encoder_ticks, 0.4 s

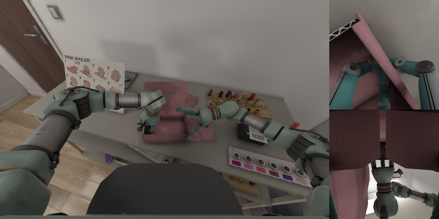R joints 49 45 -69 86 -57 61 13, 481 -88 92, -2 95 -31, -87 13 48, 142, tips 0 -97 137, 82 48 139, -77 44 141. L joints 76 18 -99 93 -147 110 134, 487 96 20, 7 24 -97, -3 97 24, 4, tips 0 19 144, 6 -2 140, -4 -2 141. Torso joints 383. Base. Head 0 49. Camera 99 -2 616, 66 0 -75, 0 -100 0
2609,2563,1260,3024,1395,2739,2196,142,0,-97,137,82,48,139,-77,44,141,2911,2248,921,3104,379,3299,3577,4,0,19,144,6,-2,140,-4,-2,141,383,0,0,2048,2050,2603

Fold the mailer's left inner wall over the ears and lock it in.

2608,2562,1261,3022,1397,2741,2193,142,-1,-95,138,82,46,140,-80,46,139,2842,2348,959,3261,218,3175,3713,0,0,4,138,-4,2,135,6,4,134,383,0,0,2048,2050,2603
